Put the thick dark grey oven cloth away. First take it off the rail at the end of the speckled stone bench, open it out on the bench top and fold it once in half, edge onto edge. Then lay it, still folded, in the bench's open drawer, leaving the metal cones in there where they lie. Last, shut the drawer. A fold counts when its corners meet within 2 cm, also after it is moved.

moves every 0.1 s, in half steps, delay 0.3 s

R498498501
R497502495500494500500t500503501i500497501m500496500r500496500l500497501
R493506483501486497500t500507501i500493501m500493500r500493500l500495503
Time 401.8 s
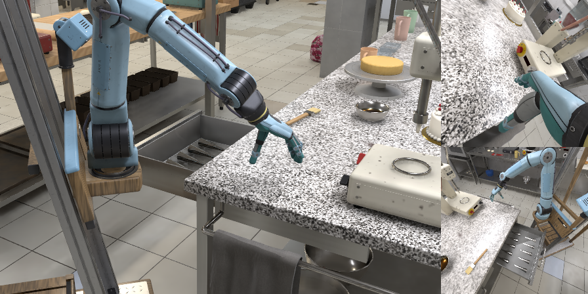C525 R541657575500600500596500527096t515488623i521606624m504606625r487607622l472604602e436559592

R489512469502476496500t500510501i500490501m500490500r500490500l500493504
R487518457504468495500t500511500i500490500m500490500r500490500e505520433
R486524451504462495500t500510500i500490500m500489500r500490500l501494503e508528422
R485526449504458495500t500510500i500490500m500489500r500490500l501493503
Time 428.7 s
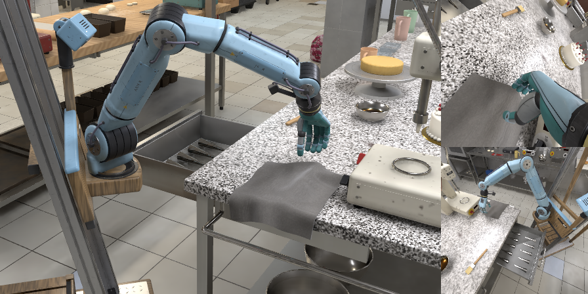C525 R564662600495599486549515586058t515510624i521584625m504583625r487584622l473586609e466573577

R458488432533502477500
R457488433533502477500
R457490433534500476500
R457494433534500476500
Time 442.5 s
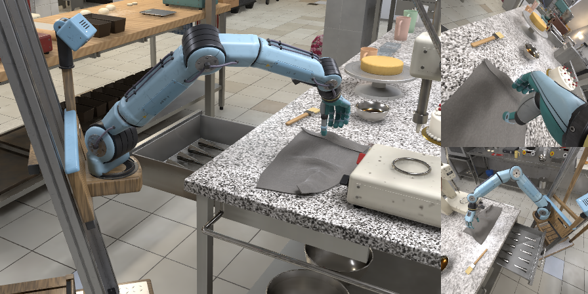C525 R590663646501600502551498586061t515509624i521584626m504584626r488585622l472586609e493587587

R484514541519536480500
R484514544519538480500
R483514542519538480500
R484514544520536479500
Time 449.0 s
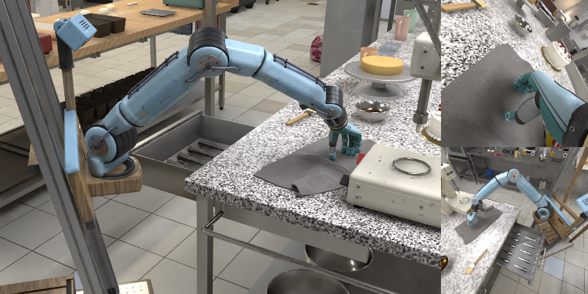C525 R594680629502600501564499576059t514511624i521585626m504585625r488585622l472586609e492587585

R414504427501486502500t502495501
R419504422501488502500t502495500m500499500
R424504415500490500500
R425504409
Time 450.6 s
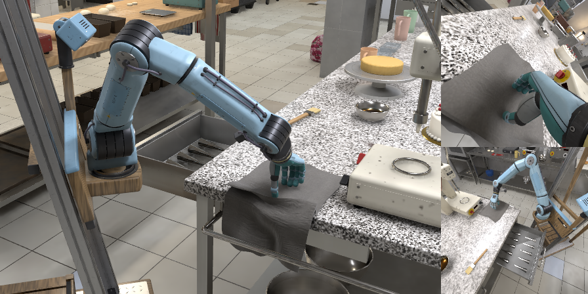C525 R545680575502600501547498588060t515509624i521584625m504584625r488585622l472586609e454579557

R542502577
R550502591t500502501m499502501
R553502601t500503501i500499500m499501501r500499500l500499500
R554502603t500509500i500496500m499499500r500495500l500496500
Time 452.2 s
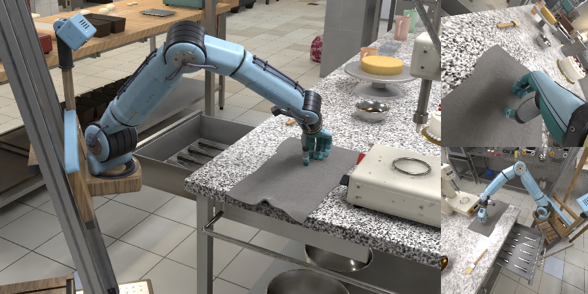C525 R576680628500600501547499589038t515517624i521570625m504570625r488567622l472569609e486584580

R499474505501502497500
R495446496502504499500i500500501m500500501
R493422492502506499500
R493420492500506500500t500499500i500506500m500507500r500511500l500511500
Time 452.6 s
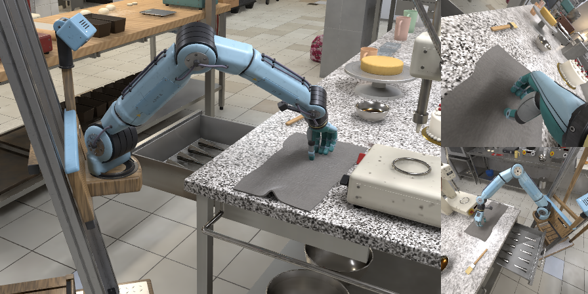C525 R579680635500600501547499588039t515516624i521570625m504570624r488566622l472568609e488585583

R494440497t500495500i500509500m500510500r500513500l501512500
Rt500492500i500512500m500512500r500516500l500515500
Rt500493500m500508500r500510500l501507500
Rt500495500r500506500l500504500
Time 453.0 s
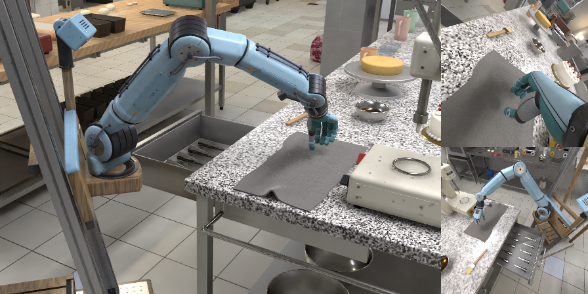C525 R579668634501600502549498587041t515518624i521574625m504574625r488572622l472574610e482579585

Rm500502500l500503500
Ri500501500
R488500484
R471506454
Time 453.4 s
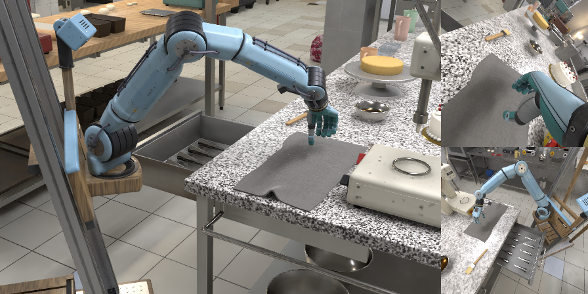C525 R579666633501600502550498587059t515510624i521584625m504584625r488585622l473585609e482579585

R454512423
R441514405
R435518394
R433518391
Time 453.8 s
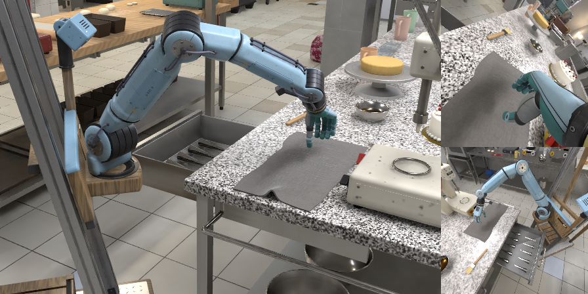C525 R575667627501600501550498587060t515509624i521584625m504584625r488585622l473587609e479578581

R432520389
R432518389
R434518393
R438518400
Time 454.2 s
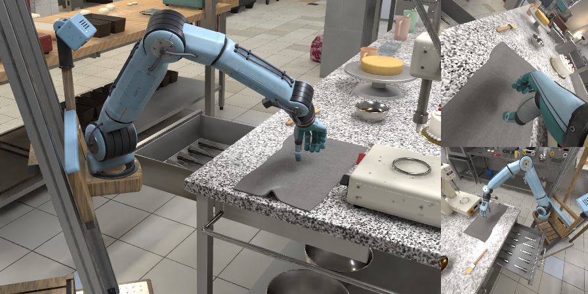C525 R564671608501600502550498587060t515509624i521584625m504584625r488585622l473587609e468576573

R449522419
R465532446
R482534473
R492530491
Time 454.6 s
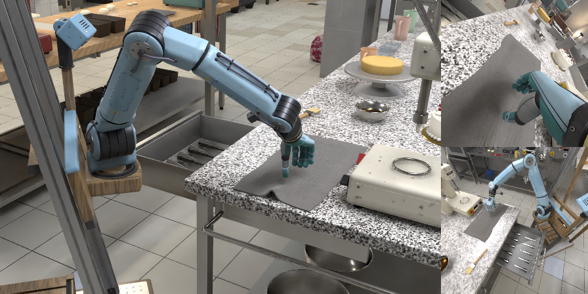C525 R553674591501600502550498587060t515509624i521584625m504584625r488585622l473587609e460576565

R496520498
hold
R493502492
R485502478
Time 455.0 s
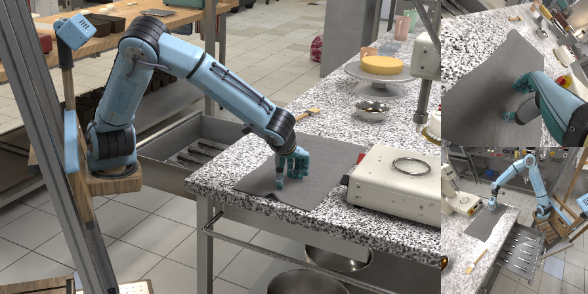C525 R551680587501600502550498587060t515509624i521584625m504584625r488585622l473587609e460578562

R477502465
R471504454
R468504449t500498501
R467502447m500499500
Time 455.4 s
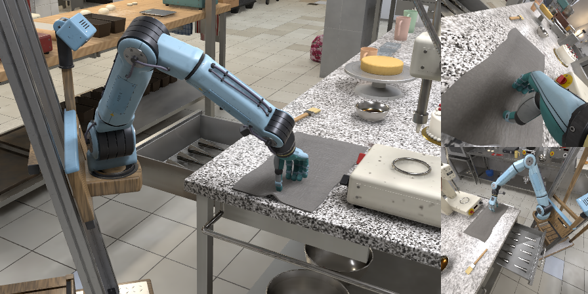C525 R550680584501600501550498587059t515511624i521585625m504585625r488585622l473587609e458578561

R469502451t500496501i500499500e480500489
R474504459e483500491
R481504471t500495500
Rt500495500m500498500
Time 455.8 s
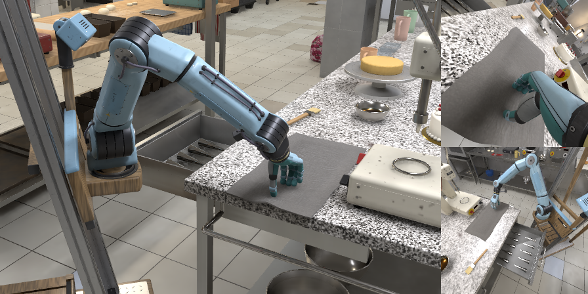C525 R545680575501600501550498587058t515512625i521585625m504585625r488585622l473587609e454578559

R493492492505500497500t500494499
R493472492512500493500i501499500
R490458487521500488500m500499500
R487450485525500483500t500501500i500501500m500501500
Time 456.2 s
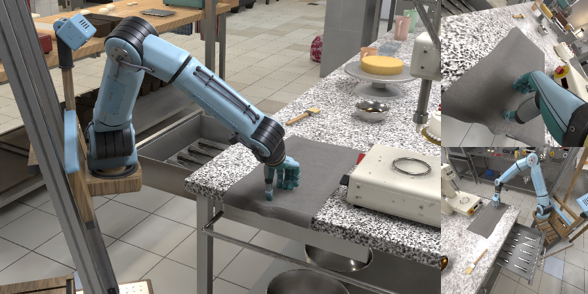C525 R543680572501600502550498587060t515509625i521584625m504584625r488585622l473587609e452578558

R480456477529502479500t500503500i499501500
R474464471533502474500
R469472467537502472500
R467476463539502471500e438546436
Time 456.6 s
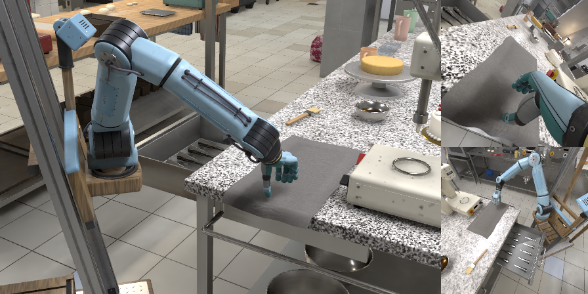C525 R541672570510598515549482585062t515507624i521584625m504584625r488585622l473587609e445579553

R467482463539504471500e451540450
R466488462539504471500e465534460
R467496463538504469500e474536462
R470504464536504470500e480542461
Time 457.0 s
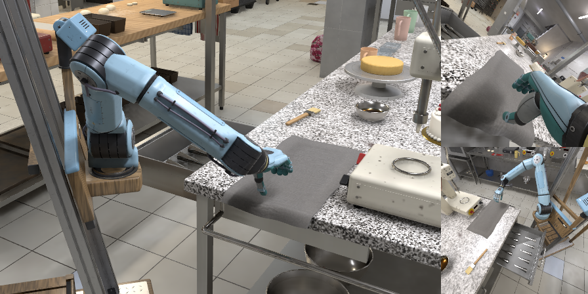C525 R537668564527589536545455578061t515509624i521584625m504584625r488585622l473587609e434586542

R473514465532506472500e485548458
R475522468530506476500e491552457
R477534467530506476500e496560454
R477548467530506476500e502572448
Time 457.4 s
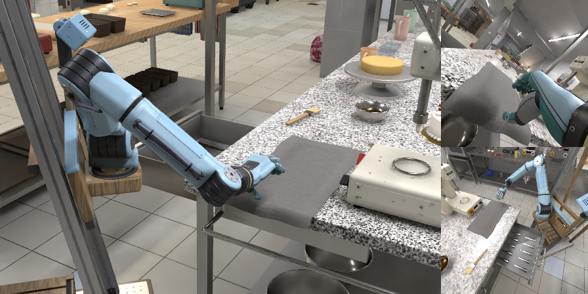C525 R532668558542573553537433564061t515509624i521584625m504584625r488585622l473587609e430593535

R480560472528506477500e512576449
R485564481524506482500e514576453
R492562491518504487500
R495552496512502493500
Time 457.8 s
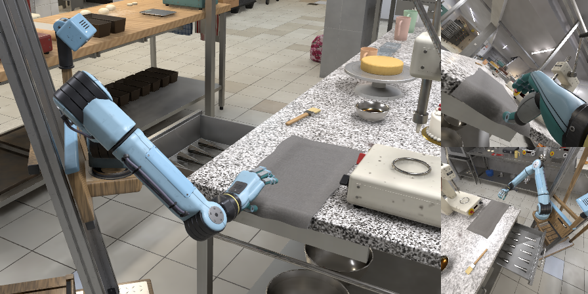C525 R529675553554556563528418549061t515509624i521584625m504584625r488585622l473587609e430605527

R497538499507500496500
hold
hold
hold
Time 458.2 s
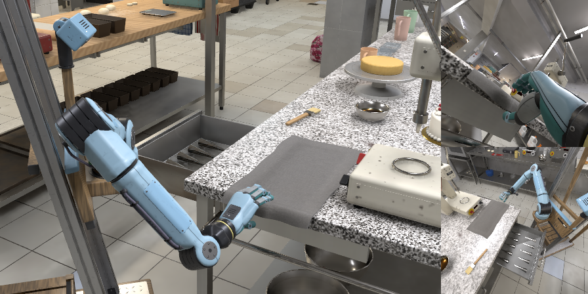C525 R528684551558546567523412541061t515509624i521584625m504584625r488585622l473587609e431616521

hold
R504498511t500504500i500497500m500497500r500497500l500497500
R508498523t500506500i500495500m500495500r500495500l500496500
R513496531t500506500m500495500r500495500l500496500
R514496533t500505500i500495500m500495500r500495500l500497500
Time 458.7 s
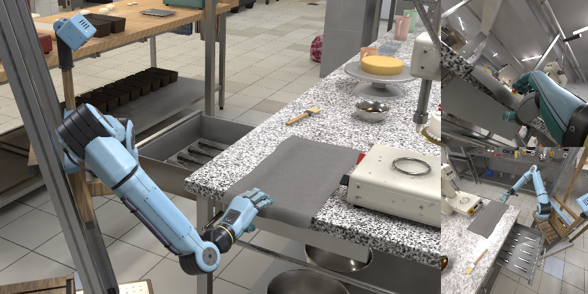C525 R528685552558546567523412541060t515509624i521584625m504584625r488584622l473586610e432617520

R514496533t500504500i500495500m500495500r500495500l500497500
R512498530t500504500i500495500m500495500r500495500l500497500
R507496521t500504500i500495500m500495500r500495500l500497500
R502494512i500495500m500495500r500495500l500497500
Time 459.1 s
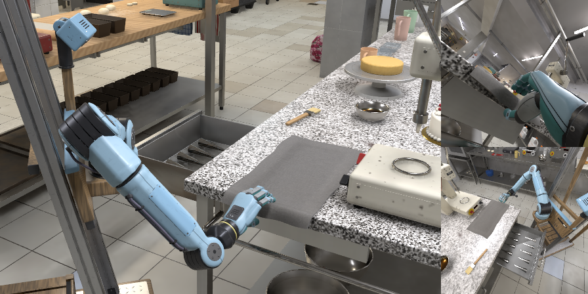C525 R531685557558546567523412541046t515516624i521577625m504577625r488577622l473581610e433617521

R500494504t500504500i500495500m500495500r500495500l500497500
R498494501i500495500m500495500r500495500l500497500
R498494501t500504500i500495500m500495500r500495500l500496500
R498494501t500504500i500495500m500495500r500495500
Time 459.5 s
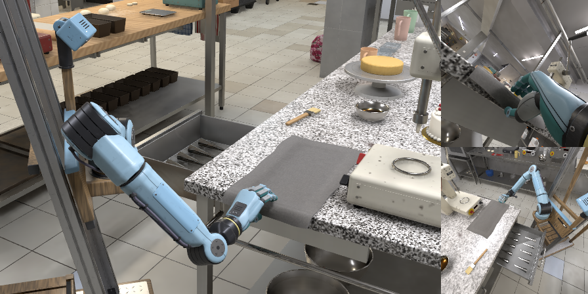C525 R532685560558546567523412541036t515520624i521571625m504570625r488571622l473577610e434616521

R498494501t500504500i500495500m500495500r500495500l500496500
R498494501t500504500i500495500m500495500r500495500l500496500
R498494501t500504500i500494500m500495500r500494500l500496500
R498494501t500504500i500494500m500495500r500494500l500495500
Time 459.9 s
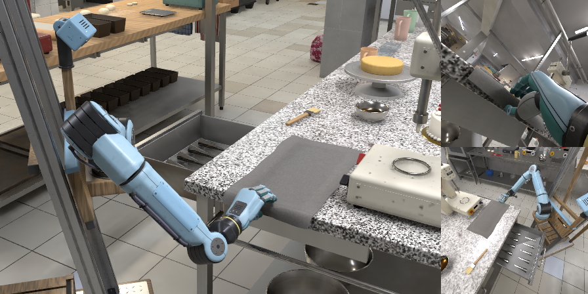C525 R532684560558546567523412541025t515525624i521565626m504564625r488565622l473573610e434616521

R498494501t500504500i500494500m500495500r500494500l500495500
R498494501t500504500i500493499m500495500r500494500l500495500
Rt500504500i500492499m500494500r500494500l500494500
R498494501t500505500i500491499m500494500r500494500l500494500
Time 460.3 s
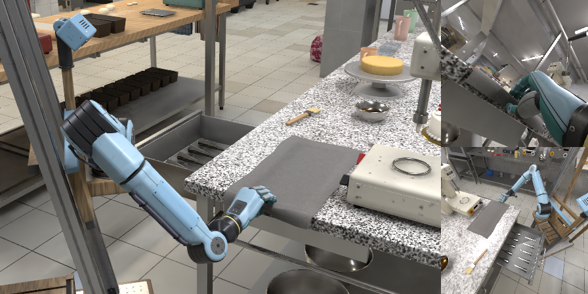C525 R532683559558546567523412541015t515529624i521560626m504558626r488557622l473567610e434615521

Rt500506500i500495499m500494499r500494500l500494500
R499496503t500507500i500497499m500493499r500495499l500494500
R499496503t500508499i500498498m500493499l500494500
R499492503t500507498i500493498m500497498l500493500
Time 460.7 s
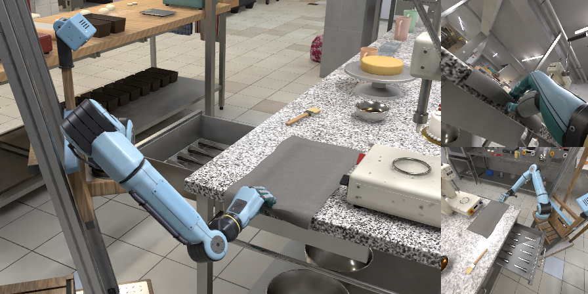C525 R532682559558546567523412541009t515531625i521556627m504553626r487550622l473559610e434615521

R501472506493500504500t501514496i499488497m500495497l500493499
R504450511488500507500t502520494i499485496m501494497
R506428519481500511500t502521493i499486495m501493497
R510418526477500513500t503523492i499487495
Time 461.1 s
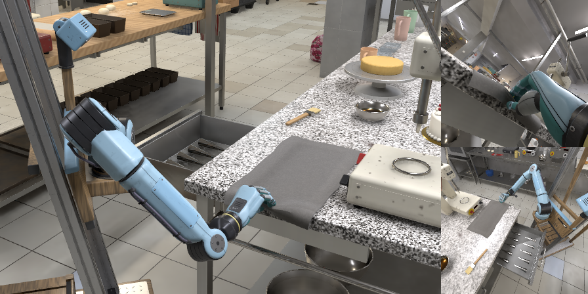C525 R532681559558547566524412541004t514534625i521555627m503551626r487548622l472551609e433613522

R516410537469500518500m500493496e516370604
R522408543464500521500e533358633
R526408550462500522500e533366647
R526414550464500521500
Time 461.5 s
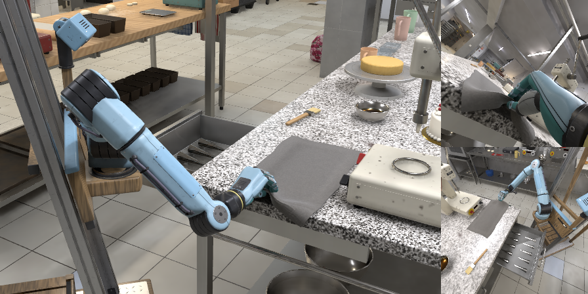C525 R534669563554560559530421553002t514534625i521551626m504551626r487547621l472549609e434595534

R525418548463500519500
R523422549463500519500
R524426551464500518500
R525430552465500520500
